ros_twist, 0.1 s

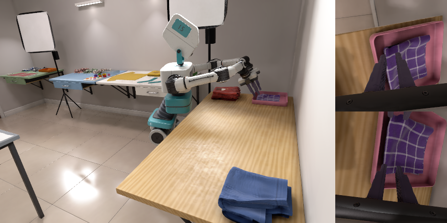R 622 67 846, 49 11 -86, 86 -24 46, 21. L 657 190 843, 43 -16 -89, 86 -24 46, 21. Base. Camera 305 -1523 1369, -22 90 -38, 98 20 -8

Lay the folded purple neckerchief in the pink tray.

right_twist: {linear: {x: -0.015, y: 0.000, z: 0.074}, angular: {x: 0.01, y: 0.08, z: 0.01}}
right_gripper: {position: 0.021}
left_twist: {linear: {x: -0.012, y: 0.007, z: 0.087}, angular: {x: 0.05, y: 0.21, z: 0.01}}
left_gripper: {position: 0.021}
cmd_vel: {linear: {x: 0.000, y: 0.000}, angular: {z: 0.00}}
